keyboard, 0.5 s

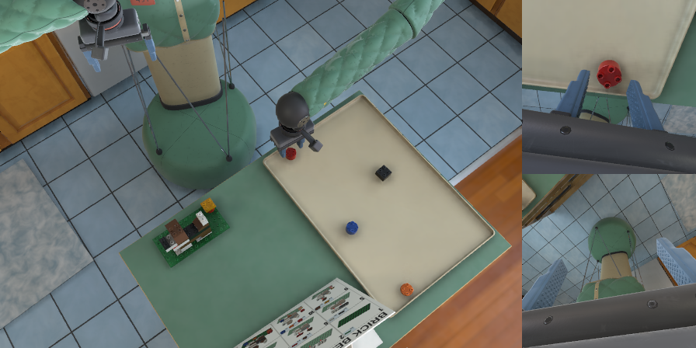R -316 886 660, 0 100 0, -97 0 -22, 110. L 50 1285 644, 0 100 0, -86 0 -51, 47. Camera 1335, -3 91 40, 100 3 0

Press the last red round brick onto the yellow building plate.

L> d1 f2
